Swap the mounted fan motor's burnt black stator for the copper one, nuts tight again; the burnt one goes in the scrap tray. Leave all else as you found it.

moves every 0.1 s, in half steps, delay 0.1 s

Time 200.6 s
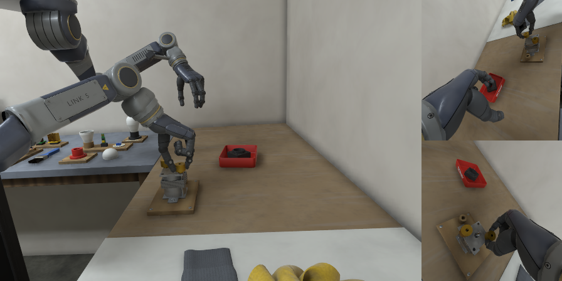C515 R477554406499600500597501524007t514532624i516565625m506544564r490541557l478541552e415526333 L478528489500600500430500572074t515498624i524408626m506409626r490460566l479461559e396511499

R500498497498608499500
R500498497500606497500t503518494i502483495m500501499r500501500
R500496497500572497500t501508498i501493498m500501500
Rt499500500i500501500m500500501r500500501
R499498494500470500500t500499500i500502500m500499501r500499500
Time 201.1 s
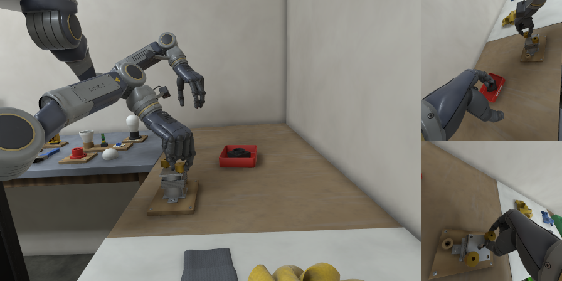C515 R477554406500600500589500454010t515530624i516565625m506545563r490542556l478542551e419521349 L478528490500600500430500572074t515498624i524408626m506409626r490460566l479461559e396511499

R498498496500420503500t500498500i500503500e489520430
R497500498500396503500
R497500498500388500500t499500499e484514418
R497500500501388498500i500499500
R496498502503392500500t500498500i500499500m500500502r500500502l500499501
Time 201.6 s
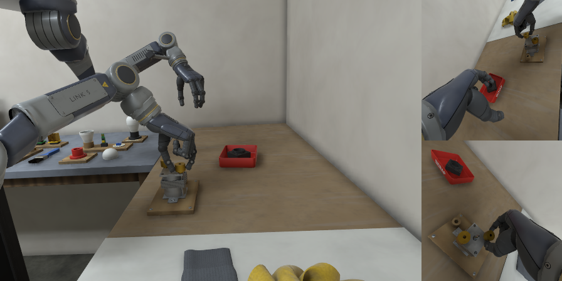C515 R477555405500600499591501541013t515528624i516567625m506544564r490541556l478541551e415525330 L478528489500600500430500572074t515498624i524408626m506409626r490460566l479461559e396511499

R496498502503396500500i499500500m500499503r500500503
R497498500503398500500m500499504r500500503l500499501
R497498498502398501500l501500501
R497496498502398501500t500499500r500499501l501500502
R497496500503398500500t500504500i500501500m500501507r500499507l501499508
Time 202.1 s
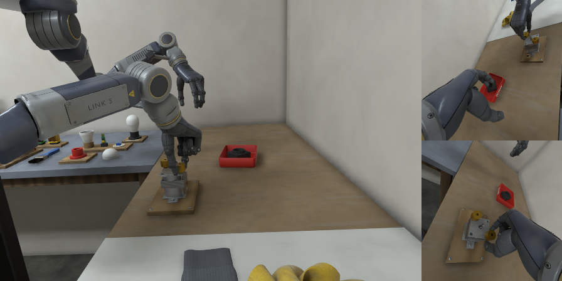C515 R477555405500600498518502598015t515526624i515568625m506543568r490541559l478540553e424516324 L478528489500600500430500572074t515498624i524408626m506409626r490460566l479461559e396511499

R497498500504396501500
R497496500503406502500
R499494502503446500500t500503500i500501500
R497496500501484498500t500501500
Rt501504499i501496499r500500499l500500499
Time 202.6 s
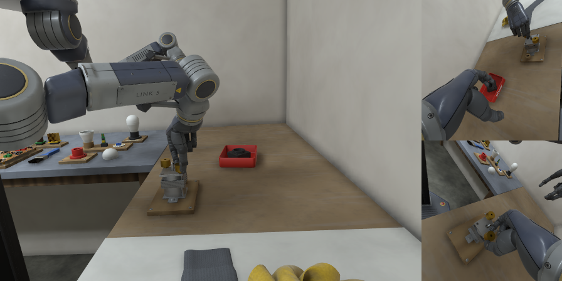C515 R477554406500600500456500590013t515529624i515570625m507544574r490540566l479539560e433505335 L478528490500600500430500572074t515498624i524408626m506409626r490460566l479461559e396511499

R497500498500500500500t501511497i501489498m500500497r500500497l500500497
Rt502518494i502482495
Rt502519493i502483495m500500497r500500497
Rt502520493i502483495m500500497r500500497l501501498
Rm500500497l501501498
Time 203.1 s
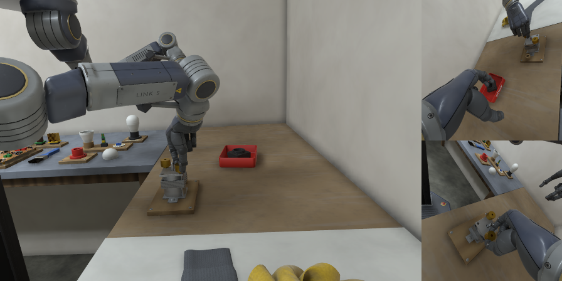C515 R477554406500600500456500590008t515531623i515565624m507544570r490540562l479540557e433505336 L478528489500600500430500572074t515498624i524408626m506409626r490460566l479461559e396511499

R497498498500502500500m500500497r500500497l501501498
R498498499500508500500i503484495m500500497r500500497l500500498
R498500499498538499500e485522465
R497500498498580499500m500500497r500501497l500500498
R497500498501600498500
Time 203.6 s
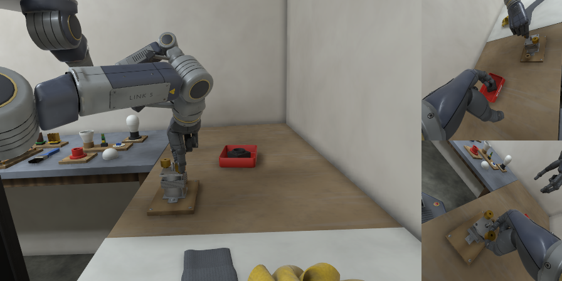C515 R477554406500600499486501599007t514532623i516565625m507544566r490540559l479540553e429511328 L478528490500600500430500572074t515498624i524408626m506409626r490460566l479461559e396511499

R497500500501602498500t503519494m500500497l500501498e440564470
R498500499500600500500
R498500499500600500500m500501498r499501499
R500500500498600499500
R498500499498602499500
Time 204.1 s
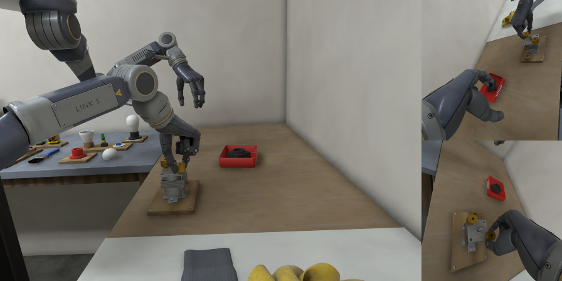C515 R477554406500600500573501569008t514532624i516565625m507545563r490542557l478541552e416524326 L478528490500600500430500572074t515498624i524408626m506409626r490460566l479461559e396511499

R500500497500606500500r500502499l500501499
R500500497500608500500
R500500497498610499500
R500498497498610499500
R500498497498594499500t502513496i501489497
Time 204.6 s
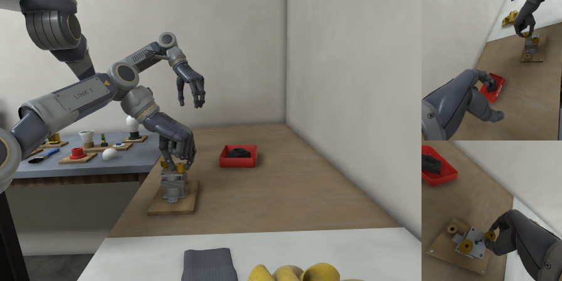C515 R477554406499600501597501474008t515532624i516565625m507545563r490543556l478542551e417524344 L478528490500600500430500572074t515498624i524408626m506409626r490460566l479461559e396511499

R500498497498550499500t500503499i500497499
R500498497498498499500t500499500i500501500
R499500494500444500500t500498500i500503500e496514448
R498500496502406501500t500499500
R497500498502390501500
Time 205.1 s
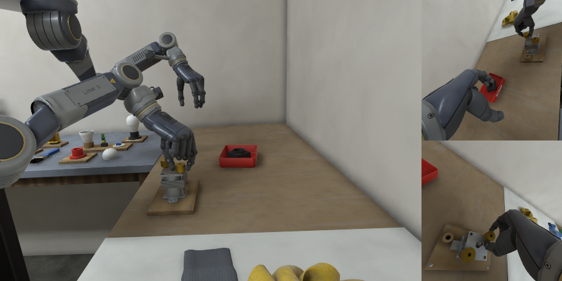C515 R477555406499600500599501490013t515528624i516567625m507545563r490543556l478542551e416525340 L478528489500600500430500572074t515498624i524408626m506409626r490460566l479461559e396511499

R497498500500388500500i500499500
R496498502501392498500i500498500e497494436
R496498502503394500500t500497500i500499500m500499503r500499502l500499502
R497496500503396500500
R498496499503398500500
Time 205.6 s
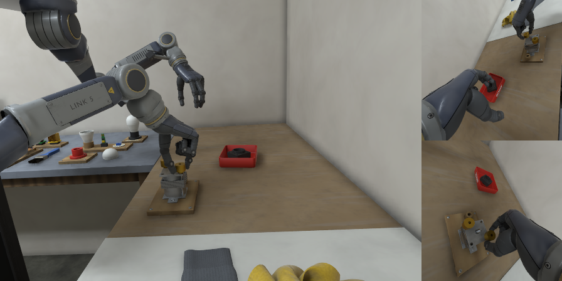C515 R477555406500600499561501579014t515526624i516567625m507544565r490542557l478541552e417523325 L478528490500600500430500572074t515498624i524408626m506409626r490460566l479461559e396511499

R498498499502398501500
R497498498502396501500t500502500i499502500m499500509r500498508l501498507
R497496500503392502500t500505500
R497496500504394501500i499502500
R497494500503430500500t500504500i500502500
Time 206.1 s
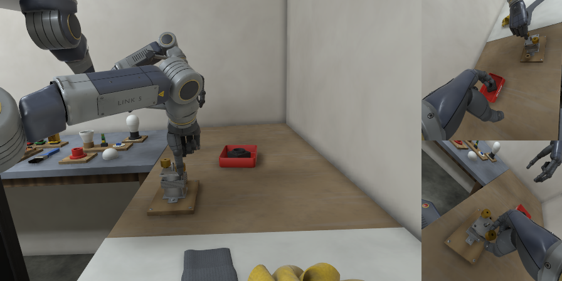C515 R477555405500600499467501594013t515529624i515570625m506544573r490540565l478539559e431508333 L478528489500600500430500572074t515498624i524408626m506409626r490460566l479461559e396511499

Rt500504500m500500501r500500501
R497498498501500498500t500501499i500498500
R497498498503506500500t501508498i501492499m500500498r500500499l501500499
R497498500500508500500t502514495i502485496m500500497r500500497l501500497
R497498500500512500500t502520494i502481495m500500497
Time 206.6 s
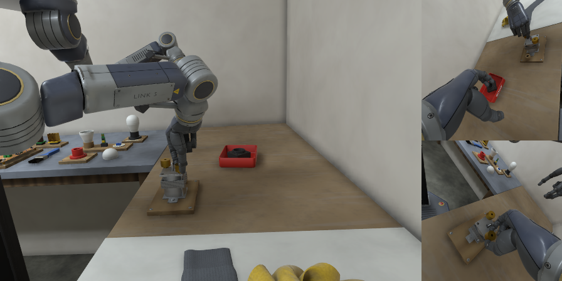C515 R477554405500600500460500592008t515531624i516566624m506544572r490540565l479539558e432507335 L478528489500600500430500572074t515498624i524408626m506409626r490460566l479461559e396511499

R497500500500544500500m500500497r500500497
R497500500498582499500t503519493m500500497r500500497l500500498
R498500499498600499500t502520493m500500497l501500498e451554446
R498500499501600498500m500500497r500500497l501501498
R500500500501598498500i502484495m500500497r500500497l500501498
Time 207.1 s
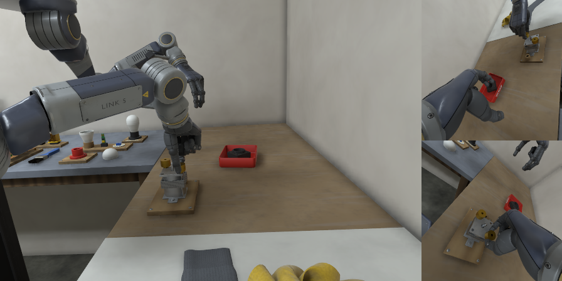C515 R477554405500600499529501596007t515532624i515566624m506544568r490540561l479540555e422519324 L478528489500600500430500572074t515498624i524408626m506409626r490460566l479461559e396511499

R500500500500598500500
R500500500500600500500m500500497r500501497l500500498
R500500500498604499500
R501500498498606499500m500501498l500501498
R501500498498608499500
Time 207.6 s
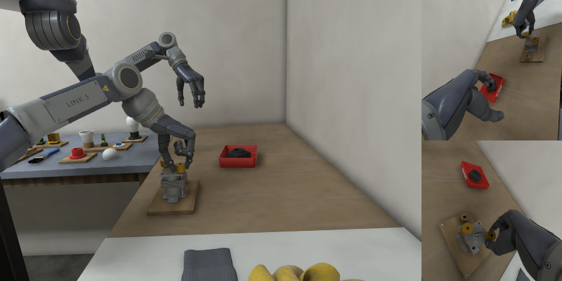C515 R477554406499600500595500531007t515532624i515565624m506544564r490541557l479540552e415526332 L478528489500600500430500572074t515498624i524408626m506409626r490460566l479461559e396511499

R502498497498608499500m500501499r499501499e523482577
R501498496498608499500
R501498496498588499500t501511497i502491498r500501500
Rt500501500i500499500r501499500
R499498494497486500500t501499500i500502500
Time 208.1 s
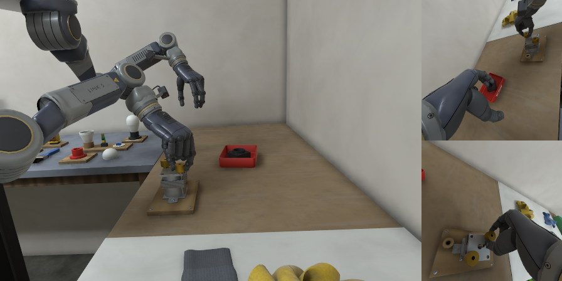C515 R477554406501600501589500454009t514531624i516565625m506545563r490542556l478541551e419522349 L478528490500600500430500572074t515498624i524408626m506409626r490460566l479461559e396511499

R499500494499434502500t501498500i500503500
R498500496499402502500i500503500e485520419
R497500495499392502500i500501500
R497500498499390502500t499501499i500498500
R496502499499392502500
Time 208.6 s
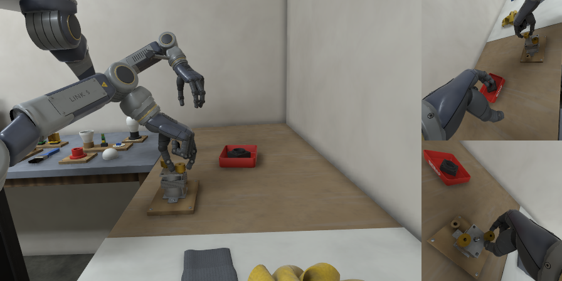C515 R477554406500600500594500535013t515528624i515567625m506545563r491541556l478541551e415526331 L478528489500600500430500572074t515498624i524408626m506409626r490460566l479461559e396511499

R498500499500394500500t500499500i500499500m500499502r500500501l500499501e517478450
R500500497502396501500
R498498496502398501500l500500501
R497498498502400501500t500498500m500500502r500500502l500500501
R500498497502400501500t500502501i500503501m500500510r499500509l501499508
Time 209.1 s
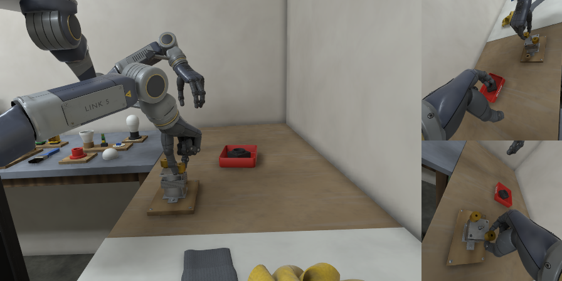C515 R477555406500600499524501597013t515527624i515567625m506544565r491541558l478541552e423517324 L478528489500600500430500572074t515498624i524408626m506409626r490460566l479461559e396511499

R498498499502396501500t500504500m500500509
R497496500502398501500
R497494500503432500500t500506500r500500502
Rt500501500i500498500
R497498498500496500500t500506498i500493498r500500499l500500499
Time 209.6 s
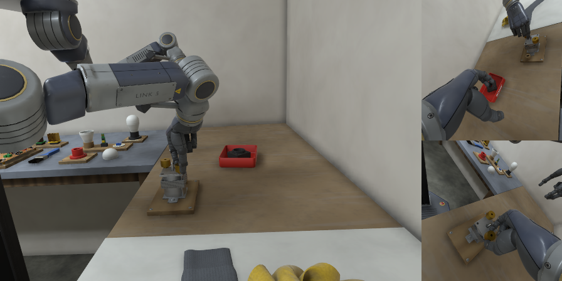C515 R477554406500600500456500590012t515530625i515570626m506544574r490540566l479539560e433506335 L479528490500600500430500572074t515498624i524408626m506409626r490460566l479461559e396511499

Rt501513496i501486497m500500497r500500497l500500497
Rt502520493i503481494
R497498500t502520493i503482494m500500497r500500497
R497498500500504500500t503521493i503482494m500500497r500500497l501501498
R496498499500512500500m500500497l501501498
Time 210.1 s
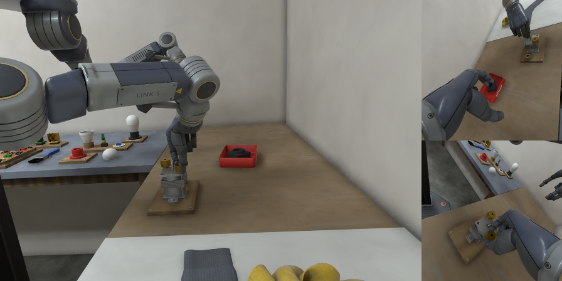C515 R477555406500600500457500590007t515532624i516565625m506544570r490540562l479540557e433506335 L478528489500600500430500572074t515498624i524408626m506409626r490460566l479461559e396511499

R497500498498546499500m500500497r500500497l501501498
R497500498498584499500m500500497r500500497l500500498e459550436
R496500499501600498500
R497498500501602498500m500500497r500501497l500500498e439564474
R497498500500600500500
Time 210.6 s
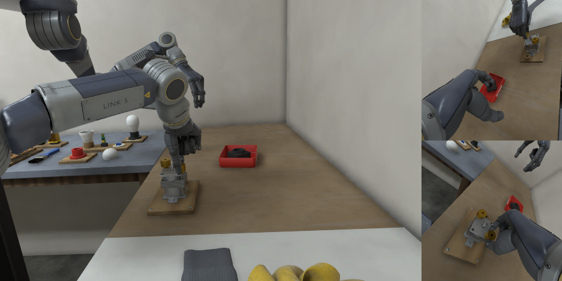C515 R477555406500600499528500596007t515532624i517565625m506544566r490541559l479540554e422519324 L478527489500600500430500572074t515498624i524408626m506409626r490460566l479461559e396511499

R497500500500600500500m500500497l500501498
R500500500500600500500
R498498499500602500500m500501498r500501499
R498498499498606499500
R500498500498608499500
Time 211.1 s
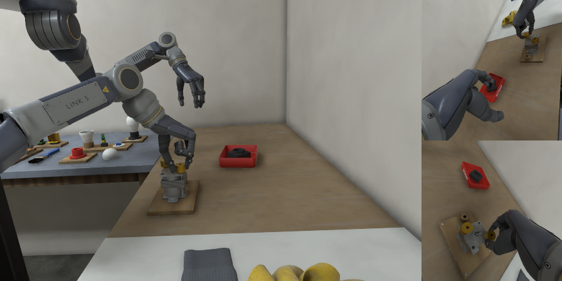C515 R477555406499600500595501532008t515532624i517565625m506545562r490542557l478541552e414527332 L478528489500600500430500572074t515498624i524408626m506409626r490460566l479461559e396511499

R501498498498610499500r499501499l500501499
R501498498498610499500e528470587
R500498497498588499500t502512496i500490497
R500498497497542500500t500501500i500499500r501500501l500499501
R501498496497488500500t500499500i500501500r501499501
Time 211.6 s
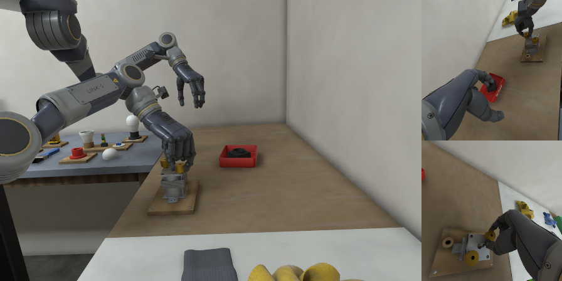C515 R477555406500600501589500454009t515531624i516565625m506545562r490543556l478542551e418522349 L478528490500600500430500572074t515498624i524408626m506409626r490460566l479461559e396511499

R499498494499434502500t500498500i501503500
R497500495499402502500t500499499i500504500
R497500498500392500500i500502500e482518419
R497500500500390500500i500499500
R497500500500392500500i500497500
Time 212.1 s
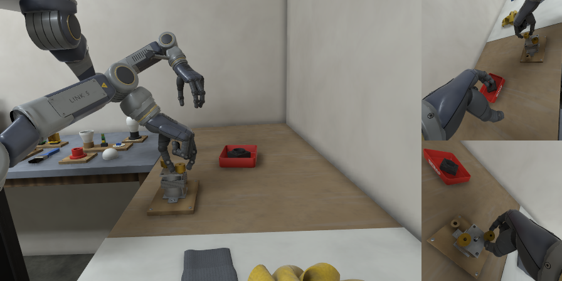C515 R477555406500600499594500535013t515528624i517568625m506545562r491542557l478541552e414527332 L478528489500600500430500572074t515498624i524408626m506409626r490460566l479461559e396511499

R497500500502394501500i500498500
R497498498502396501500
R497498498502398501500
R498500499502398501500
R498498499502396501500t500502500i498502500m500499512r499499509l501498508
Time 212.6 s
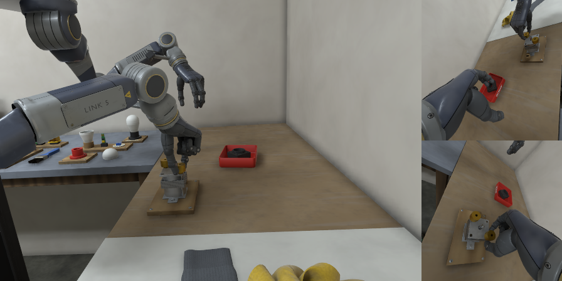C515 R477555406500600499523501597013t515528624i516567625m506545562r491542557l478541552e422519325 L478528489500600500430500572074t515498624i524408626m506409626r490460566l479461559e396511499

R497498498502392501500t500503500
R497496500502398501500i499502500
R497494500503438500500t500503500
R497494500503482500500t500499500
R497498498502502501500t501507498i501492499m500500499r500500499l500500499
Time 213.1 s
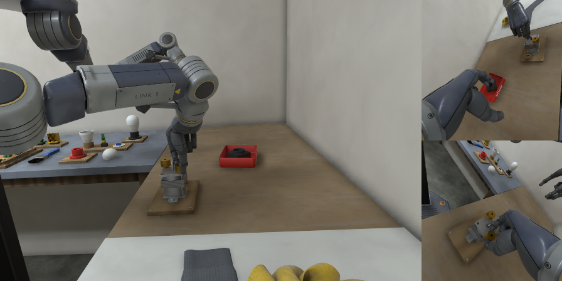C515 R477555406500600500457500590012t515529624i515570625m506544574r490541566l479539560e432507335 L478528490500600500430500572074t515498624i524408626m506409626r490460566l479461559e396511499

R497498498500506500500t502515495i502484496m500500497r500500497l501500497
R497498498500510500500t502521493i503480494
R497498500500518500500t502516495i502486496m500500497r500500497
R498500499498552499500t503516495i502486496m500500497r500500497l501500497e477528461
R497500498498586499500t503517495m500500497
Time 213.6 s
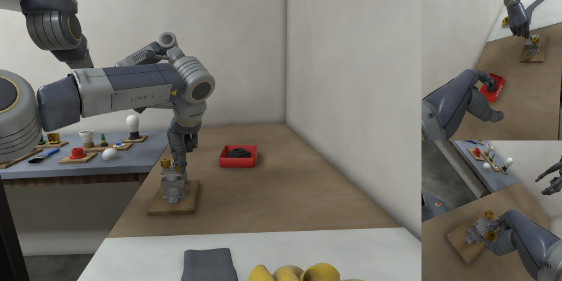C515 R477555406500600499478501597008t515531624i516565625m506544570r490541562l479539556e429511331 L478528490500600500430500572074t515498624i524408626m506409626r490460566l479461559e396511499

R496500499501600498500t503519494i502484495m500500497r500500497
R497500500501600498500i502483495m500500497r500501497l500500498
R497500500500598500500m500500497l500500498
R499500502500596500500m500500497r500501497l500501498
R500500500500600500500
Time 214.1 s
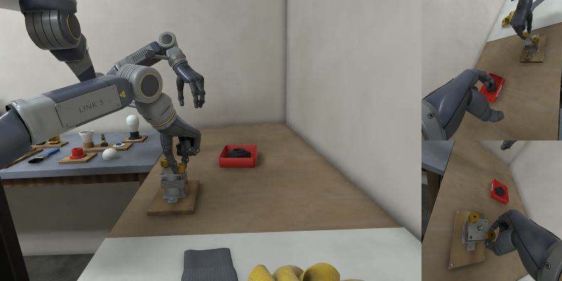C515 R477555406500600500565500576008t515532624i516565625m507544565r490541558l479539553e416523325 L478528489500600500430500572074t515498624i524408626m506409626r490460566l479461559e396511499

R498500499500604500500m500501498r500501498l500501499
R498500499498606499500e503506557
R500500500498608499500
R501498498498610499500m500501499r500501499l500501499
R500498497497608500500i501485495
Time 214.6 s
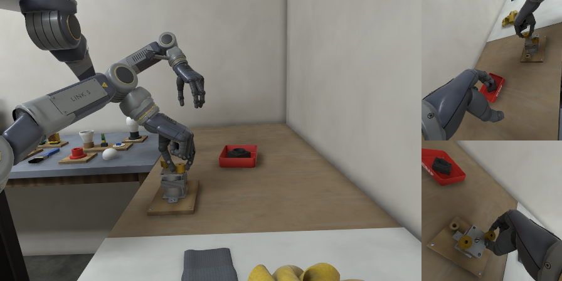C515 R477555406500600501599500486008t515531624i516564625m507545563r490542556l478541552e417525341 L478528489500600500430500572074t515498624i524408626m506409626r490460566l479461559e396511499

R500498497497578500500t501509498i500493498
Rt500500499i500501500m500499501r500499500l500499501
R498498496500476500500t500499500i501502500e502502476
R498500496499424502500t500498500i501503500
R498500496499398502500t500499500
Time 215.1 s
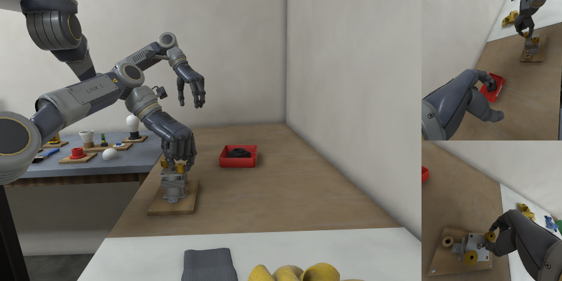C515 R477555406500600500598500479012t515528624i516566625m507544564r490542556l478540552e418524342 L478528489500600500430500572074t515498624i524408626m506409626r490460566l479461559e396511499

R497500498499390502500i500501500
R496500499500390500500i500499500e491502428
R497500500502392501500t500498500i500499500m500500502r500500502l501500502
R498498499502394501500t500497500i499501500m500499506
R498498499502398501500r500499502
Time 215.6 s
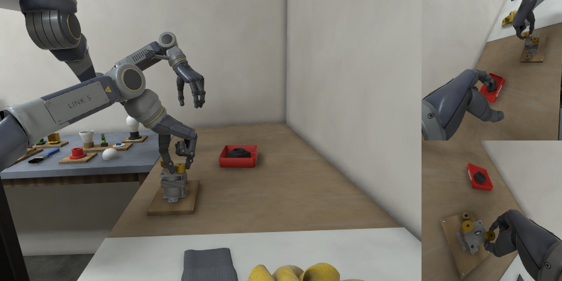C515 R477555406500600499570501572014t515526624i516567625m507544566r490542558l478540553e416524325 L478528489500600500430500572074t515498624i524408626m506409626r490460566l479461559e396511499

R498498499502400501500r500500502l500500502
R497500498502398501500m500500502r500500502
R497498498502398501500t500505500i499497500m500500505r500499507l500499506
R498496499502396501500i500502500
R497496500503402500500
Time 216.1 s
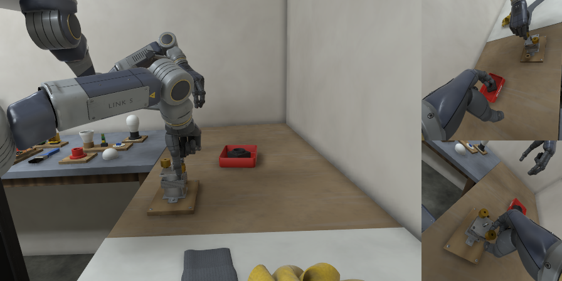C515 R477555405500600499481501598013t515528624i515569625m507543573r490540564l478539559e429510330 L478528489500600500430500572074t515498624i524408626m506409626r490460566l479461559e396511499

R496496502503442500500t500504500i500502500
R497496500503482500500t500503500i500502500
Rt500502499i500498500l501500499
R497498498500500500500t501509497i501491498m500500498r500500498l501500498
Rt502516495i502483496m500500497r500500497l501500497
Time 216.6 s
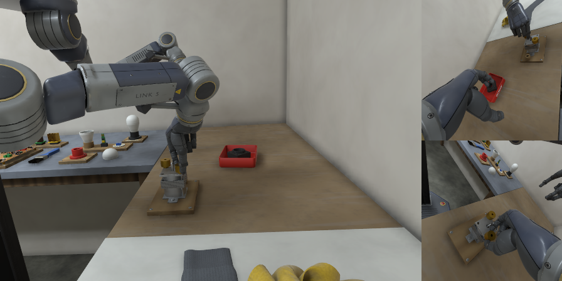C515 R477555405500600500456500590010t515530624i516568625m507543574r490540565l479539559e433506335 L478528489500600500430500572074t515498624i524408626m506409626r490460566l479461559e396511499

Rt502519494i502482495m500500497
Rt501513497i501490498m500500497r500500497l501500497
Rt501508498i500496499m500500497r500500497
R497498500500504500500t501510497i501495499m500500497l500500498
R497500500500524500500m500500497r500500497l500500498
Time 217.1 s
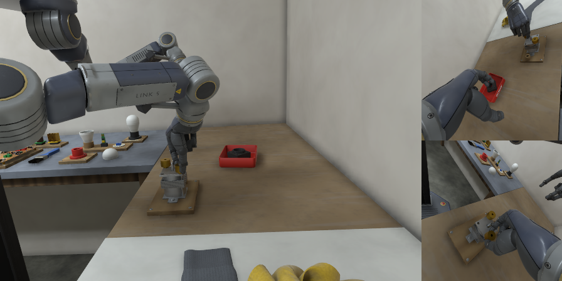C515 R477555406500600500457500590008t515531624i516566624m507543569r491540561l479539555e433506335 L478528489500600500430500572074t515498624i524408626m506409626r490460566l479461559e396511499

R498500499498564499500m500500497l500500498e473540448
R498500499498594499500t501513496i500492498m500500497r499501497l500501498
R496500499501602498500t502514496i501489497m500500497l500501498e441566458
R497500500501602498500t501516495i501487496
R499498502501600498500t502518494i502485495m500501498r500501499l500501499e449550500
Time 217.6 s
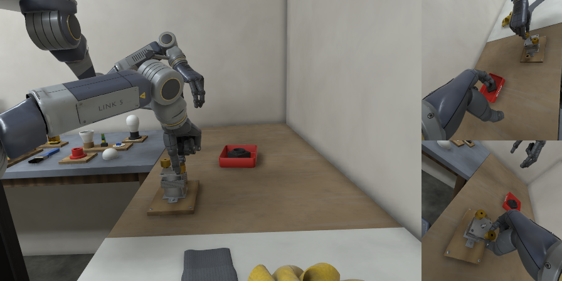C515 R477555406500600499535501594008t515532624i516566624m507543564r490541557l479540552e421520324 L478527489500600500430500572074t515498624i524408626m506409626r490460566l479461559e396511499

R499498502501600498500t502519493i502484495l500501499
R500500500500602500500m500501499r500501499
R500498500498604499500m500501499r500501499l500501499
R501498498498606499500
R501498498498608499500
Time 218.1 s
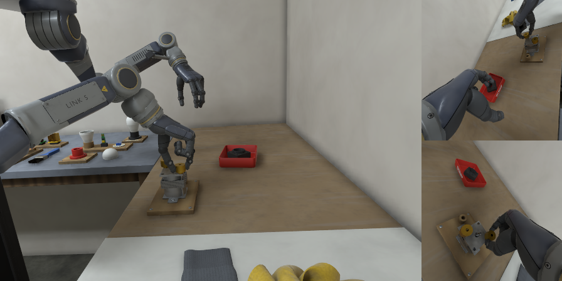C515 R477555406499600501597501524008t515532624i516565624m507545563r490542556l478542551e414527334 L478528489500600500430500572074t515498624i524408626m506409626r490460566l479461559e396511499

R501498498498610499500e525476581
R502498497498608499500t502517495i502487497r500501500
R501498496498570499500t501507498i501495499
R500498497497520500500t501500500i500501500r500499500
R501498496497464500500t501499500i500502500r500499500
